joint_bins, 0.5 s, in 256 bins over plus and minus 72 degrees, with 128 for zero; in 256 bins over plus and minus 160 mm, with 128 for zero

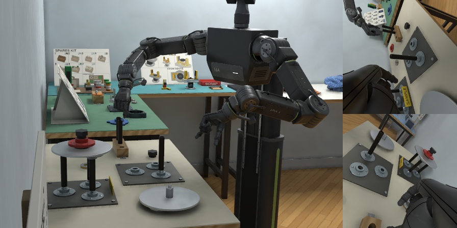R joints 66 74 -86 112 82 -38 -10, 467 -262 185, 0 0 -100, 70 72 0, 25, tips 12 13 105, 13 66 105, 6 37 62, -8 34 55, -18 33 50. L joints 3 48 0 111 80 -67 -88, 481 284 202, 58 0 -82, 0 100 0, 61, tips 13 11 103, 13 -89 104, 5 -37 63, -8 -34 56, -18 -33 50. Torso joints 830. Base. Camera 1575 1510 649, -59 -78 -21, -80 60 2

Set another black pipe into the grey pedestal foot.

122 132 129 118 150 130 95 80 128 128 128 128 128 128 128 128 128 128 128 128 128 128 128 128 128 128 128 128 128 128 194 128 128 128 128 128 128 128 128 128 128 128 128 128 128 128 128 128 128 128
